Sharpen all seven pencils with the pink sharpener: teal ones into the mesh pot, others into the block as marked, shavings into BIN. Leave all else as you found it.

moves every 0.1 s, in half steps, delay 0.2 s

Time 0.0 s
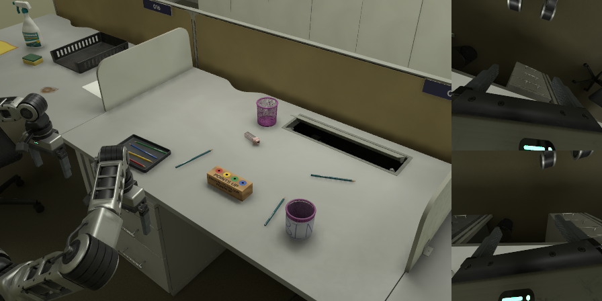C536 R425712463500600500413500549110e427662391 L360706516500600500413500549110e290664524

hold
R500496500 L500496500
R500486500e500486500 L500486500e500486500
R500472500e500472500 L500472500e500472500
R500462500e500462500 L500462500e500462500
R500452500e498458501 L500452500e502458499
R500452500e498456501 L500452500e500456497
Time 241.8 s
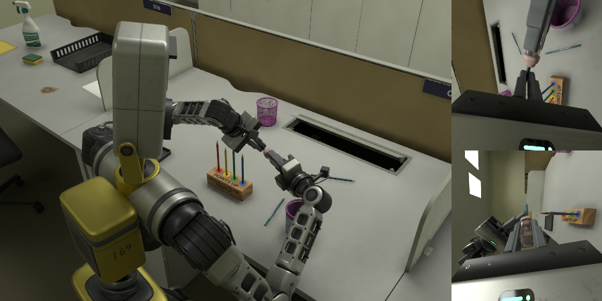C536 R523700518454501589527595513021e513736417 L517700529557576530433565464005e439687559

R498500501489500522500
R498500501477500548500
R498500501463500572500
R497500502452500592500
R497500502449500602500
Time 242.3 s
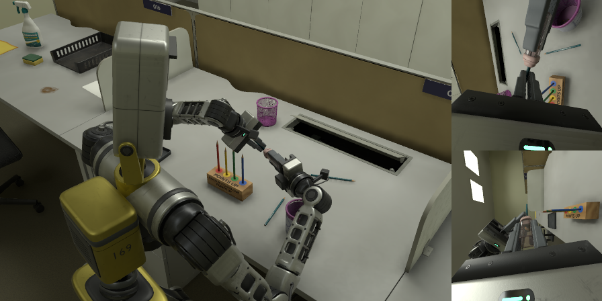C536 R523700518454500589512599506021e513736417 L517700529557576530433565464005e439687559

R497500502449500604500
R498500501448500603500
R498500501448498603500
R497500502448498603500
R497500502448500603500
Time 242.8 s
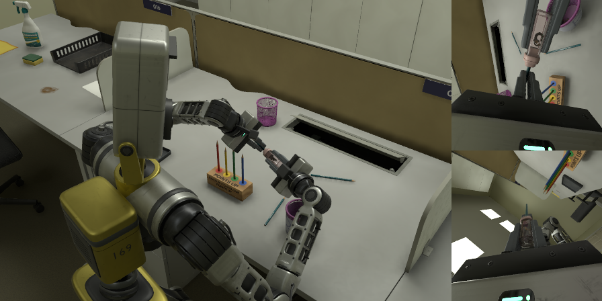C536 R522700518454500589431563464021e514736416 L517700529557576530432565465005e439687559

R497498502448500603500
R497498502448500603500e498500504
R497500502448500603500
R497500502449500604500
R498500501449500604500
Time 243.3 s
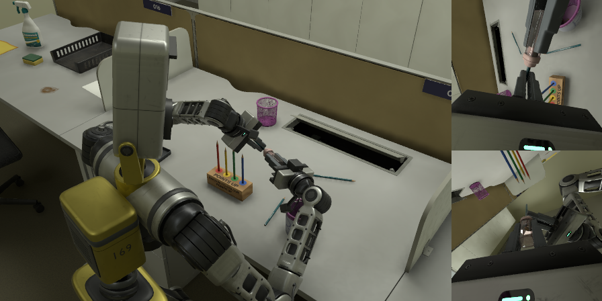C536 R522700518454501589418461458021e514735416 L517700529557576531433565464005e439687560

R498498501448500603500
R497498502449500602500
R497498502450500603500
R498498501449498604500
R500498503448498603500
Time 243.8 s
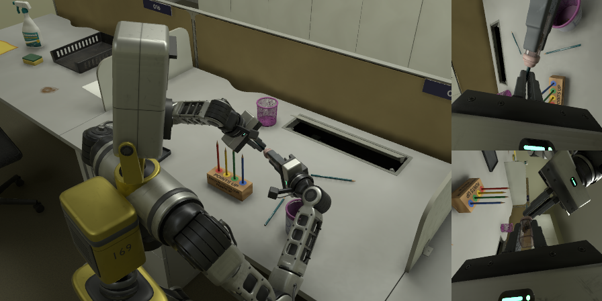C536 R522700517454500589491400496021e515735415 L517700529557576530433565464005e439687560

R500498503448500603500
R497498502448500603500
R498498501448500603500
R500498503448500603500
R500500503449500604500e501500502
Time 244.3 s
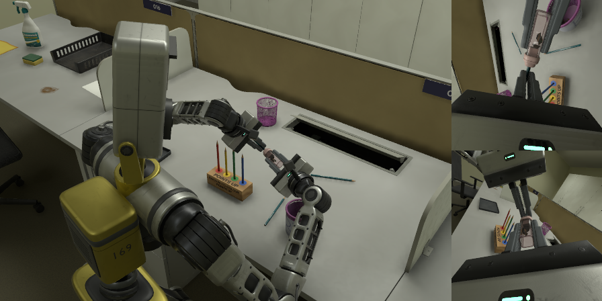C536 R522700518454501589574445539021e517734413 L517700529557576531433565464005e439687559

R498500501451500601500
R497500502460500582500
R498498501474500553500
R499498498502500499500
R502498496528500446500
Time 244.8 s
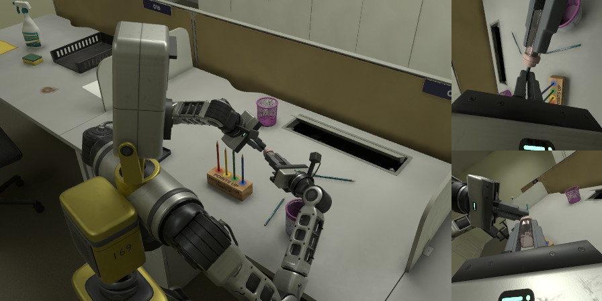C536 R522700518454500589581540542021e518733412 L517700529557576531433565464005e439687559

R503500493543500416500
R503500493551500403500
R500500497552500397500
R500500500554500396500
R500500500554500396500
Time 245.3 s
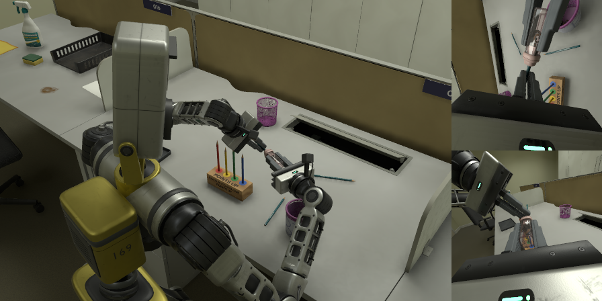C536 R523699516454500589588487546021e517734412 L517700528558576530433565465005e439687559

R500500500554500396500
R500500500554500396500
R500500500552500397500
R500500500552500397500
R500500500554500396500
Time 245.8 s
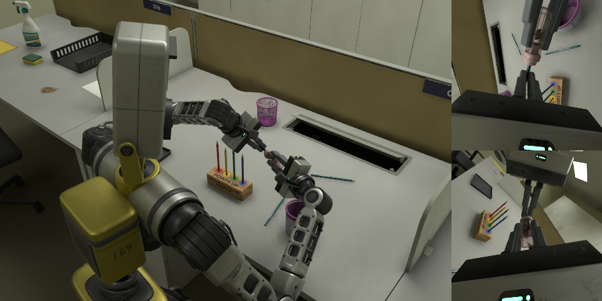C536 R523700516454500589528405514021e516735414 L517700529558576530433565465005e439687559

R500500500554500396500
R500500500554500396500
R500500500554500396500
R501500502554500396500
R501500502554500396500
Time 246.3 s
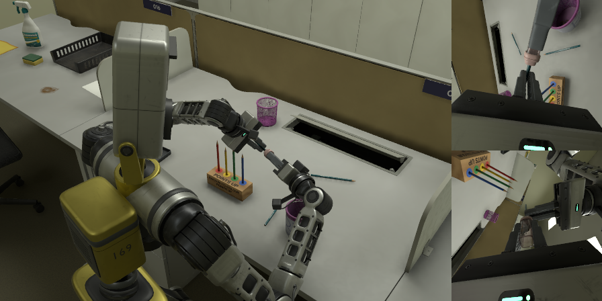C536 R523700516453500588437430466021e515735415 L517700529558576530433565465005e439687559

R502500499554502396500
R502500499554502396500
R500500500552500397500e493502507
R501500502552500397500
R501500502554500396500
